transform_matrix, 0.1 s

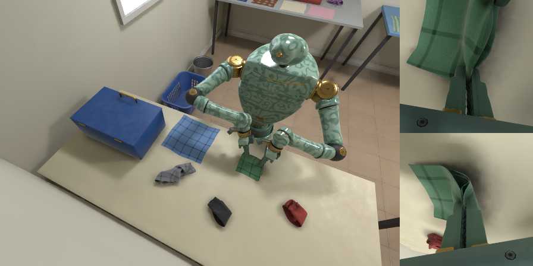R 485 1 55, 32 42 -85, -94 0 -35, 3. L 494 91 36, 33 -14 -93, -94 0 -33, 4. Base. Camera 1031 -47 960, -51 -23 -83, -42 91 1
right matrix: 0.149 -0.937 0.315 0.485 -0.909 -0.004 0.418 0.001 -0.390 -0.349 -0.852 0.055; gripper: 0.003
left matrix: -0.044 -0.944 0.328 0.494 -0.990 -0.003 -0.143 0.091 0.136 -0.331 -0.934 0.036; gripper: 0.004
base: 0.000 0.000 0.000

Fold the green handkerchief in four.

right matrix: 0.149 -0.938 0.314 0.470 -0.909 -0.004 0.417 0.000 -0.389 -0.348 -0.853 0.045; gripper: 0.004
left matrix: -0.045 -0.944 0.328 0.480 -0.990 -0.002 -0.141 0.092 0.134 -0.331 -0.934 0.026
